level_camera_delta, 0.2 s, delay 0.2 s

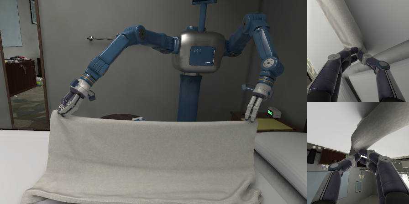R -353 275 783, -52 71 -48, 72 5 -69, 0, tips 0 -4 145, 12 11 147, -12 11 147. L 417 277 803, -37 88 -30, 53 46 71, 0, tips 0 9 146, 12 -6 148, -12 -7 148. Camera 1101, 1 27 96, 100 -5 0

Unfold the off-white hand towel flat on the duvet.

R495581590521504486500t500523486i500479490m500480490 L497580589516503502500t500473484i500522488m500522487
